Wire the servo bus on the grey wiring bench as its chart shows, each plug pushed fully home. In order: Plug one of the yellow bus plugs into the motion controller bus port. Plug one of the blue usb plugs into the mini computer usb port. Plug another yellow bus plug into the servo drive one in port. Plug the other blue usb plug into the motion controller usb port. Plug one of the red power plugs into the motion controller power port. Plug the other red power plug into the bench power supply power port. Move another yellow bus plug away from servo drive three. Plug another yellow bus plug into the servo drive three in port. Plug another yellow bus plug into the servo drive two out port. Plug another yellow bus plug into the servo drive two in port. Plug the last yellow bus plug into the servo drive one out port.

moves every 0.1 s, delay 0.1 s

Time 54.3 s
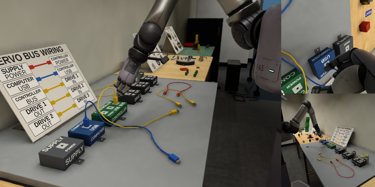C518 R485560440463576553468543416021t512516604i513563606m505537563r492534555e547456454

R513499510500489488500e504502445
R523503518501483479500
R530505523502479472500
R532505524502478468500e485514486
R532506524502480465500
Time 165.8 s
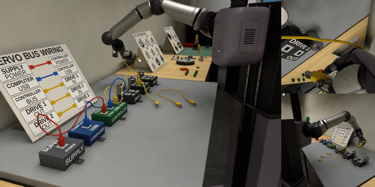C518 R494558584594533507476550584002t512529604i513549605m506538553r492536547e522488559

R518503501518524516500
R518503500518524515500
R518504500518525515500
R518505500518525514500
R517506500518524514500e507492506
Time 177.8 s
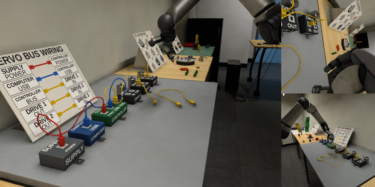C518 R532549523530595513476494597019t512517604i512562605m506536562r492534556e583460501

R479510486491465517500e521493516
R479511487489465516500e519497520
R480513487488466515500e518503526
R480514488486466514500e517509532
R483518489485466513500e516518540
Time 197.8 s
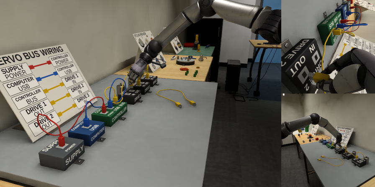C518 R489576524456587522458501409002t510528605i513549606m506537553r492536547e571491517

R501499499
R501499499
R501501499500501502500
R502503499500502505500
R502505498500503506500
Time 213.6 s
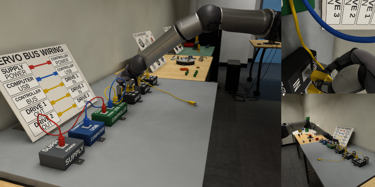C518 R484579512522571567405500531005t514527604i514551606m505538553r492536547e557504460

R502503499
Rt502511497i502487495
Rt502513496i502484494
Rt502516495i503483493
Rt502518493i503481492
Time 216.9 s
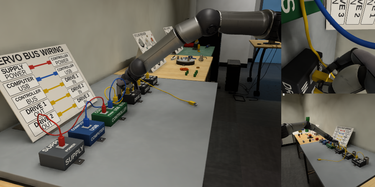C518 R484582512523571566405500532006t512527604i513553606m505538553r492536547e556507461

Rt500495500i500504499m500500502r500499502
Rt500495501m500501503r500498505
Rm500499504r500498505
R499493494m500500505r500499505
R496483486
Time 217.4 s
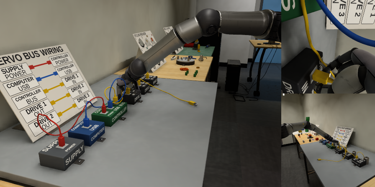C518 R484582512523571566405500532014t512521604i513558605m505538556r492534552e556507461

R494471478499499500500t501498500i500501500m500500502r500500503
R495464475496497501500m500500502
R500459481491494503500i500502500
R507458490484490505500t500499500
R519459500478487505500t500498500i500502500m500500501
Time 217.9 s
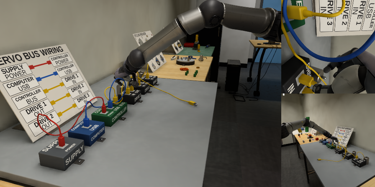C518 R482572505520574564404500529016t513519604i513559605m505538560r492534556e558498458

R533463507473484505500
R545473512470482504500t500498500i500502500m500499502
R553486514467480503500t500498500
R554498513468481501500t500498500i500502500
R550506511470482500500
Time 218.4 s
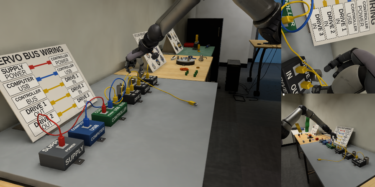C518 R495559507503594535400501507019t513517604i513562605m506537562r492534556e570468474

R544509509473484499500
R536509507478486498500
R528509505482489498500e550545589
R523508503486491498500e539545562
R520508503488492497500e531538543
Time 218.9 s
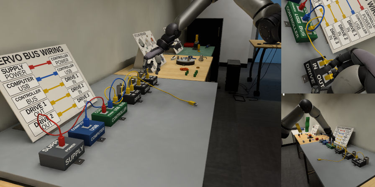C518 R513562511501600497401500483021t513516604i513563605m505537563r492534556e595475528

R521508502488492496500e522526526
R521508504488492496500e512511511
R523509505487491496500e504501502
R523509506486491496500e501500501
R524509507485490496500e501505503
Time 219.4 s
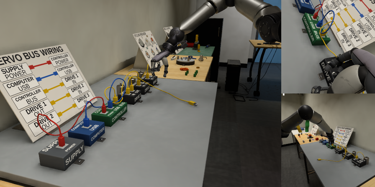C518 R522566512507598481404501472021t513516604i513563605m505537563r492534556e601480535

R526511508483489495500e501512506
R534515509479486492500e498519508
R540519510476484489500e491526508
R540521509476483488500e486529506
R536522507478484488500e482533504
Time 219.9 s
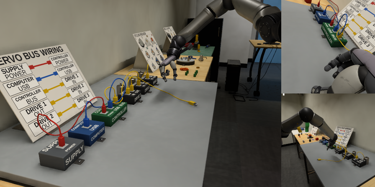C518 R535571515522588458410501455021t513516604i513563605m505537563r492534556e600485537

R528521504481486489500
R522522501485489490500
R516525498491493493500
R512525497
R507518497499499498500
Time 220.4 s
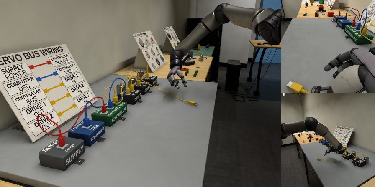C518 R547580516543570443421499439021t513516604i513563605m506537563r492534556e595500539

hold
hold
hold
R500499499
hold
R507498489
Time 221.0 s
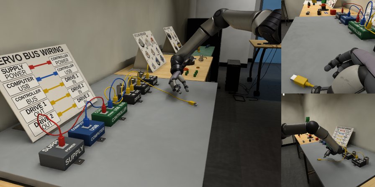C518 R549585516545568443421500438021t513516604i513563605m505537563r492534556e595504540

R517497476500501500500
R522503470
R521511473
R514519483500501500500
R506522492
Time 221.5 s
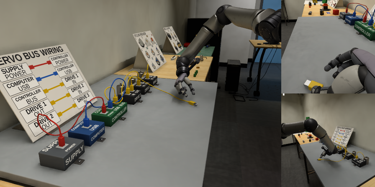C518 R555587507545568442421500439021t513516604i513563605m506537563r492534556e598501540

R502520497
R500517499t500501500i500499500
R500512499t500504500i500497500
R500507500t500501500i500500501
Rt500506499i500495499m500500499
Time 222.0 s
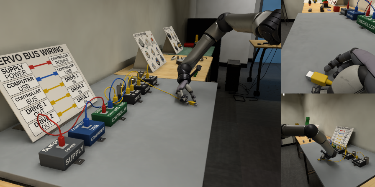C518 R556595506544568442420500439018t513518604i513562605m506537563r492534556e600509542

Rt500499500i500499500m499500500
hold
Rt500499501i500500501
Rt500504500i500496500
Ri500495500m501500500
Rt500505500i500494500
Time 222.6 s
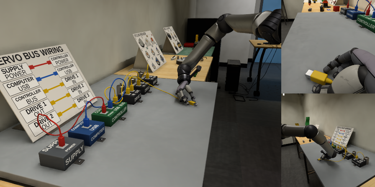C518 R556595506544568442420500440013t513521604i513558605m505537562r492534556e601510542

Rt500504500i500495500
Rt500504500i500494500
Rt500504500i500494500
Rt500504500i501494500
R501500499t500505499i501494498
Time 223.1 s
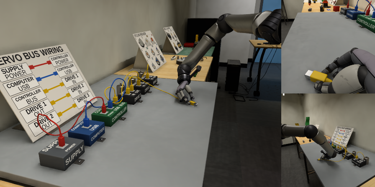C518 R556595506544568442420500440006t513525605i513551606m506537562r492534556e601510542

Rt501514495i502486494m500500498r500500498
Rt502522491i504478490m500500497
Rt502523490i504478489r500500497
R500499499t502524490i504477489m500500497
Rt502523491r500500498
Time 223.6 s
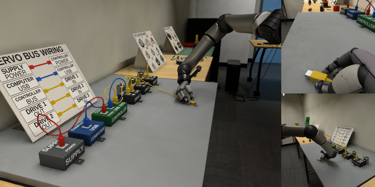C518 R556595506544568442420500440003t513527604i514549605m506537560r492534553e601510542

Rm500500497r500500498
Ri503477489r500500498
hold
Rm500500498r500500498
hold
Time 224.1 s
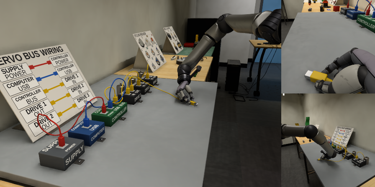C518 R556595506544568442420500440003t513527604i513549605m506537556r492534550e601510542

R500500499
Rm500500498r500501498
hold
hold
R498488500
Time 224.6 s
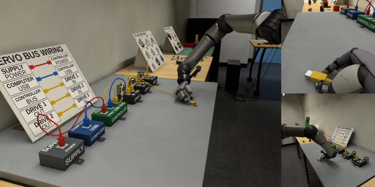C518 R556595506544568442420500440004t513527604i513549605m506537553r492535547e601511542

R497477501i504478490m500501499r500501499
R495466503503499497500
R496463503507499493500
R495463503513498488500
R493465503518498484500
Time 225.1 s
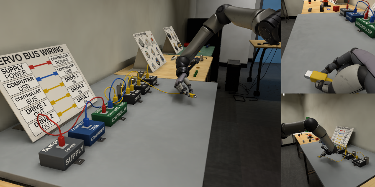C518 R554585507548569445421506439004t512527604i514550605m506538552r492536546e598500540

R492466504523498482500t504522491
R490467506526499481500
R487468509528501483500
R485470513529502485500
R482474517530503487500
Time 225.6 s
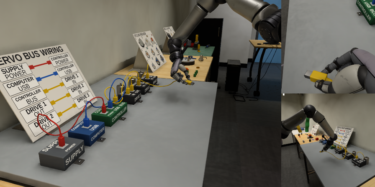C518 R550570512567569473429550450004t513527604i514550605m506538552r492536546e584475521

R480479521531504489500
R478483523532505492500
R477487525532505495500
R477489526533505499500
R477492527533506501500
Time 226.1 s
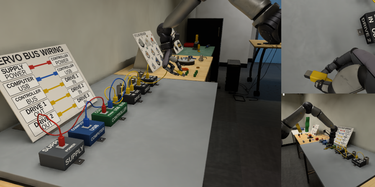C518 R541563523574567500434573485004t513527604i514550605m506538552r492536546e574469501

R476494528533505505500
R476496528532505508500
R475497529531504511500
R475498529530503513500
R475499530529502516500
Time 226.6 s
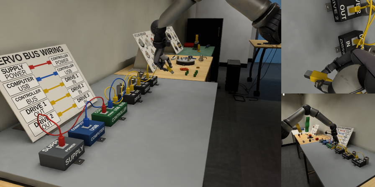C518 R530561536567569526426563523004t513527604i514550605m506538552r492536546e567473485

R474500530528501519500
R474502529525499522500
R473505528523497524500
R473508525520494525500
R474511521516493524500
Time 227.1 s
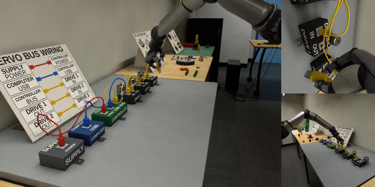C518 R519562548547572550413530539004t513527604i514550605m506538552r492536546e562479475

R477514516512493521500
R479516512509494518500
R478519510506496512500
R478520509
R484515507501499502500
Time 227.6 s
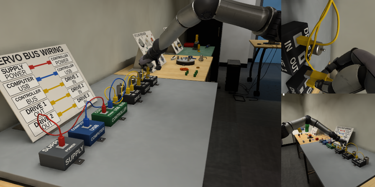C518 R507569555523573564406501533004t513527604i514550605m506538552r492536546e557493470

R492508504
hold
hold
hold
hold
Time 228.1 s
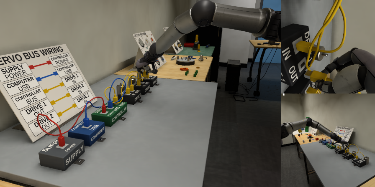C518 R504573557523573564406500533004t513527604i514550605m506538552r492536546e556499472

hold
Rt504522491i503478490
hold
R502498499
hold
R501498499
hold
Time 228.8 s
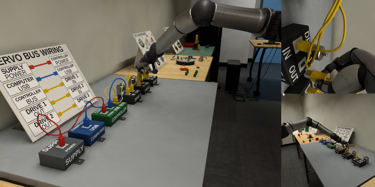C518 R504572556523573564406500533004t514527604i514550605m506538552r492536546e556499472

hold
R503503500500500501500
R504507501501500503500
R505510501
R503509500501499503500
R502508499
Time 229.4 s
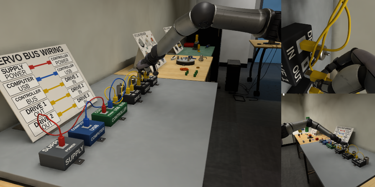C518 R505575557520573565405497533004t514527604i514550605m506538552r492536546e555502472

R501506500
R498504501500500501500
R494501502
R492499503
R491499504t501522491i503477489
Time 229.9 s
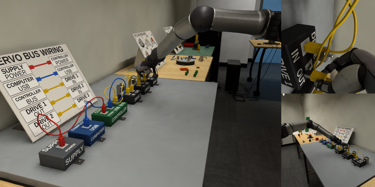C518 R504577558519573565405496532004t514527604i514550605m506538552r492536546e555504472

R491499504
R491499504
R491499503
R492498503
R491498503
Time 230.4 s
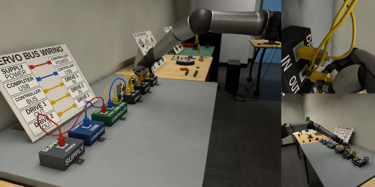C518 R500577559519573565405496532004t513527604i514550605m506538552r492536546e555506475

R491498504
R491499504
R491499504
R491499503
R492499503
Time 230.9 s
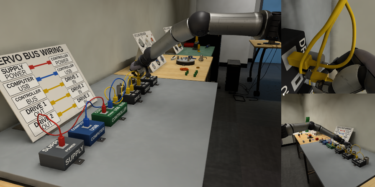C518 R495577561519573565405496532004t512527604i514550605m506538552r492536546e555508479

R495499502
hold
R504498498
R509497495
R513497494
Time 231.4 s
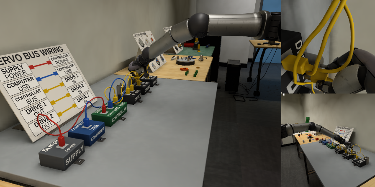C518 R494577562519573565405496532004t512527604i514550605m506538552r492536546e555510481

R514497493
R515497493
R514497494
R510498495
hold
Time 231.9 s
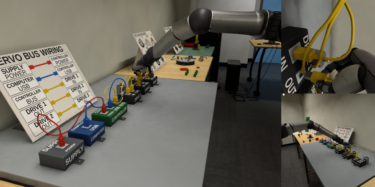C518 R500577559519573565405496532004t512527604i514550605m506538552r492536546e555505475

hold
hold
R501484500500501500500
R501468500500501501500
R501452499499501502500
R502445499499500503500
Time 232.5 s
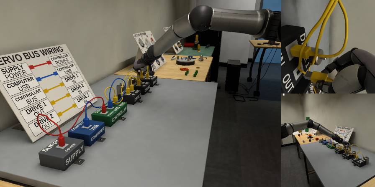C518 R500573559519574565406496533004t512527604i514550605m506538552r492536546e555502475

R502442499499495503500
R502442500499489503500
R501442500499484502500
R499443501498482502500
R494443503498481502500
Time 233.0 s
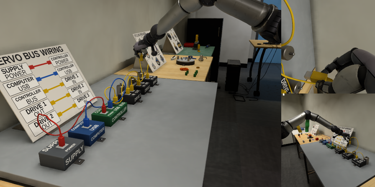C518 R500549559510575565403492524004t512527604i514550605m506538552r492536546e562479479

R487446504498481502500
R476455507499481502500
R465467509500481501500
R456485511500485501500
R451501512500490501500
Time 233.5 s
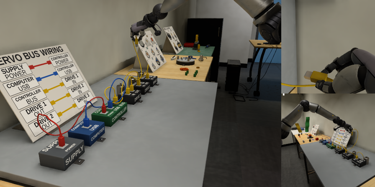C518 R490528562489576563401491493004t512527604i514550605m506538552r492536546e577468505

R454518511
R459531510
R471542509
R482550509
R494555508
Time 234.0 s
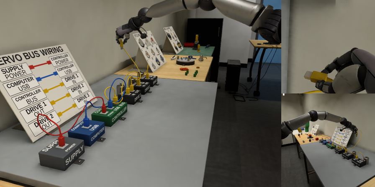C518 R472538567485577563401491488004t512527604i514550605m506538552r492536546e567493512

R501556507
R509555505500502500500
R514552502500505500500
R522544496500511500500
R528532492500516500500
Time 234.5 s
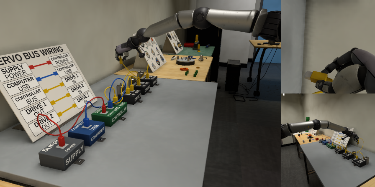C518 R474562570487577563401491491004t512527604i514550605m506538552r492536546e564504511

R536516489500521500500
R540502488501523501500
R542495485501524501500
R542493483501524500500
R538498482501521500500
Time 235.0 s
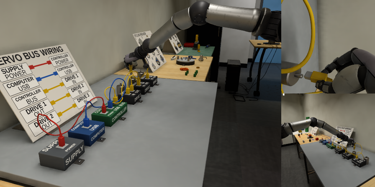C518 R487568565503577564402490517004t512527604i514550605m506538552r492536546e557498491

R533503483501517500500
R522511487500511500500
R513516492500506499500
R506514497
hold
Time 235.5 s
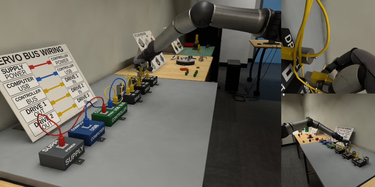C518 R500570559517577562408489538004t512527604i514550605m506538552r492536546e555501475

hold
R501499498
hold
hold
hold
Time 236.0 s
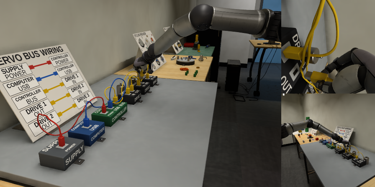C518 R500573559518576562408490539004t512527604i514550605m506538552r492536546e555503474

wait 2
R502499497 B501498500
R503499495 B502496500
R504499493 B502493500
R505499491 B503492500
R507498489 B503491500
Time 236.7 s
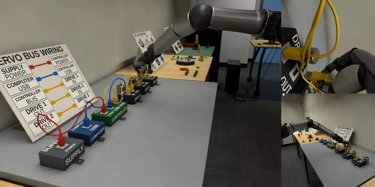C518 R500573559518576562408490539004t512527604i514550605m506538552r492536546e554502474

R508498487 B504490500
R508499485 B504488500
R509499485 B505487500
R509500484 B505486500
R510499483 B506485500
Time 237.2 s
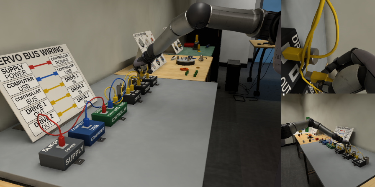C518 R500573560518576562408490539004t512527604i514550605m506538552r492536546e551501474

R511498481 B506484500
R511498481 B506484500
R511499482 B505484500
R512499482 B505484500
R512499482 B506485500
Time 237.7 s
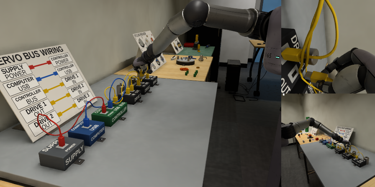C518 R499573560518576562408490538004t512527604i514550605m506538552r492536546e549499473

R511499482 B506485500
R510499482 B506486500
R509499483 B505486500
R509498485 B504488500
R508498486 B504489500
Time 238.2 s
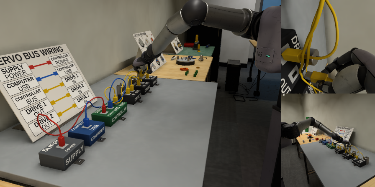C518 R499573559518576562408490539004t512527604i514550605m506538552r492536546e547498473

R508498488 B504490500
R506499489 B503491500
R506500492 B502494500
R505499493 B502496500
R504498494 B501497500
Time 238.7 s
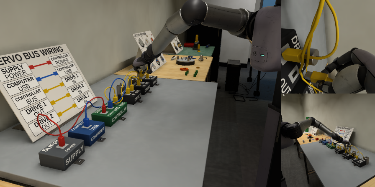C518 R500573559518576562408490539004t512527604i514550605m506538552r492536546e547498472

hold
hold
hold
hold
R501489499500499500500
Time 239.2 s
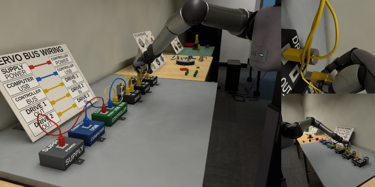C518 R500573559518576562408490539004t512527604i514550605m506538552r492536546e547498472

R501481499500496500500
R502480499501490500500
R503486500501483500500
R504492500501476501500
R503495500501472501500
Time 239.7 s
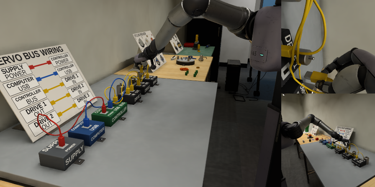C518 R500567559507576565403490523004t512527604i514550605m506538552r492536546e548488476

R503496499501469501500
R503496498501468501500
R504495499500468501500
R504495499500468501500
R504495500500469501500
